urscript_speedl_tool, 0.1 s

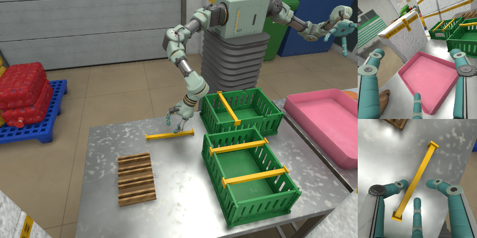R -24 711 742, -43 90 -8, -17 0 99, 46, tips 0 -31 147, 26 15 147, -27 15 146. L 817 419 1038, -31 29 -91, -95 -2 32, 142, tips 0 82 147, 71 -41 147, -71 -41 147. Base. Camera 776, 0 67 75, 100 1 0

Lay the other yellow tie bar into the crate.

speedl(in_tool([-0.002, 0.002, 0.047, 0.00, 0.00, 0.00]), a=5) # right
rq_move(176) # right
set_thumb([0.000, 0.021, 0.000]) # right
set_index([-0.022, -0.010, -0.001]) # right
set_middle([0.021, -0.010, 0.000]) # right
speedl(in_tool([0.000, 0.000, 0.000, 0.00, 0.00, 0.00]), a=5) # left
rq_move(0) # left
set_thumb([0.000, 0.000, 0.000]) # left
set_index([0.000, 0.000, 0.000]) # left
set_middle([0.000, 0.000, 0.000]) # left
set_base([0.000, 0.000, 0.00])
